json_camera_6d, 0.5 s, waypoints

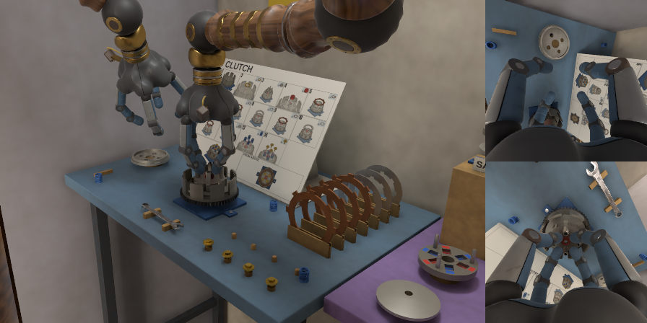R -74 4 1050, -1 93 36, -70 -27 67, 27, tips 0 -23 179, 24 0 179, 0 24 179, -24 0 179. L -208 -114 1179, 13 66 74, -13 -73 67, 77, tips 0 48 179, 48 0 179, 0 -49 179, -49 0 179. Base. Camera 1307, 1 -93 -36
{"right": {"position": [-0.074, 0.004, 1.050], "rotation": [-0.718, 0.244, -0.652, -0.696, -0.266, 0.667], "gripper": 0.027, "thumb": [0.000, -0.023, 0.179], "index": [0.024, 0.000, 0.179], "middle": [0.000, 0.024, 0.179], "ring": [-0.024, 0.000, 0.179]}, "left": {"position": [-0.208, -0.114, 1.179], "rotation": [-0.983, 0.181, 0.008, -0.129, -0.731, 0.671], "gripper": 0.077, "thumb": [0.000, 0.048, 0.179], "index": [0.048, 0.000, 0.179], "middle": [0.000, -0.049, 0.179], "ring": [-0.049, 0.000, 0.179]}, "base": [0.000, 0.000, 0.000]}

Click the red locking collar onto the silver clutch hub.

{"right": {"position": [-0.075, 0.017, 1.055], "rotation": [-0.718, 0.244, -0.652, -0.696, -0.266, 0.667], "gripper": 0.027, "thumb": [0.000, -0.023, 0.179], "index": [0.024, 0.001, 0.179], "middle": [0.000, 0.024, 0.179], "ring": [-0.024, 0.000, 0.179]}, "left": {"position": [-0.208, -0.114, 1.179], "rotation": [-0.983, 0.181, 0.008, -0.129, -0.730, 0.671], "gripper": 0.077, "thumb": [0.000, 0.048, 0.179], "index": [0.048, 0.000, 0.179], "middle": [0.000, -0.049, 0.179], "ring": [-0.048, 0.000, 0.179]}, "base": [0.000, 0.000, 0.000]}
